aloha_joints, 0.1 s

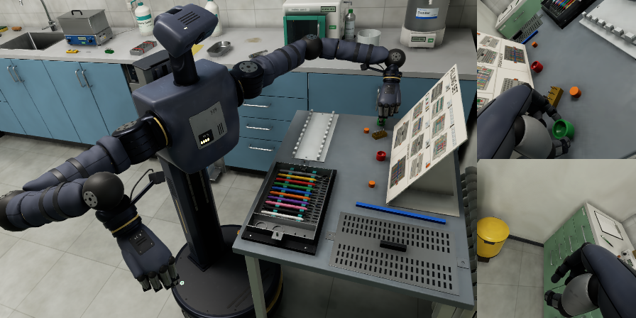R joints 107 88 -83 118 83 -78 31, 459 -401 1083, 0 0 -100, 100 0 0, 5, tips 15 33 124, 16 61 125, 6 44 74, -10 40 66, -21 39 59. L joints 76 91 -86 66 132 -83 -95, 381 603 912, -1 0 -100, -43 90 0, 15, tips 15 -25 124, 15 -65 125, 6 -44 66, -10 -41 59, -21 -40 53. Torso joints 653. Base. Camera 924 -531 1707, -62 48 -61, 68 72 -13
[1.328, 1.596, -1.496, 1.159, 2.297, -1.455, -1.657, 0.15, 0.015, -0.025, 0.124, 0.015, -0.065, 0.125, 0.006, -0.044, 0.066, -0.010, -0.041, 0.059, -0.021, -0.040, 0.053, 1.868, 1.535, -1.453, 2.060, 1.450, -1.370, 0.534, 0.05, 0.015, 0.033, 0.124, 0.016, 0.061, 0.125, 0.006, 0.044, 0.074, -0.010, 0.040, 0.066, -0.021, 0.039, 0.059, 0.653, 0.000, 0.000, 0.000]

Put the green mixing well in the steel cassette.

[1.355, 1.604, -1.451, 1.166, 2.265, -1.505, -1.614, 0.00, 0.016, -0.032, 0.122, 0.016, -0.057, 0.123, 0.006, -0.044, 0.065, -0.010, -0.041, 0.059, -0.021, -0.040, 0.052, 1.868, 1.535, -1.453, 2.060, 1.450, -1.369, 0.534, 0.05, 0.015, 0.032, 0.124, 0.016, 0.061, 0.125, 0.006, 0.044, 0.073, -0.010, 0.041, 0.065, -0.021, 0.039, 0.060, 0.653, 0.000, 0.000, 0.000]
